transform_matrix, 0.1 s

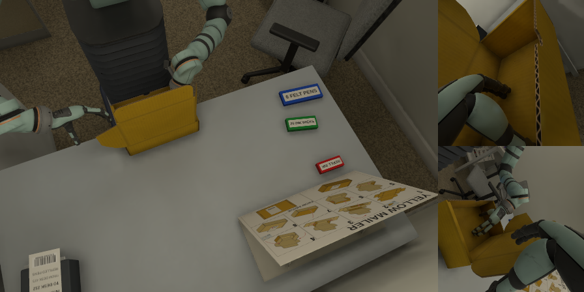R 526 -174 995, 30 29 -91, -29 93 20, 81, tips 13 -10 103, 18 89 104, 4 89 105. L 465 46 814, 3 -2 -100, -60 80 -3, 81, tips 13 7 103, 18 -90 104, 4 -90 106. Base. Camera 958 -45 1760, -32 20 -93, 39 92 6
right matrix: -0.908 -0.292 0.301 0.526 -0.204 0.934 0.292 -0.174 -0.367 0.204 -0.908 0.995; gripper: 0.081; thumb: 0.013 -0.010 0.103; index: 0.018 0.089 0.104; middle: 0.004 0.089 0.105
left matrix: -0.801 -0.599 0.025 0.465 -0.599 0.801 -0.017 0.046 -0.010 -0.029 -1.000 0.814; gripper: 0.081; thumb: 0.013 0.007 0.103; index: 0.018 -0.090 0.104; middle: 0.004 -0.090 0.106
base: 0.000 0.000 0.000

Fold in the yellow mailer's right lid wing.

right matrix: -0.874 -0.429 0.228 0.541 -0.348 0.880 0.325 -0.166 -0.340 0.204 -0.918 0.995; gripper: 0.080; thumb: 0.013 -0.011 0.103; index: 0.018 0.090 0.104
left matrix: -0.804 -0.595 -0.008 0.465 -0.595 0.804 0.013 0.046 -0.001 0.015 -1.000 0.802; thumb: 0.013 0.006 0.104; middle: 0.005 -0.091 0.108
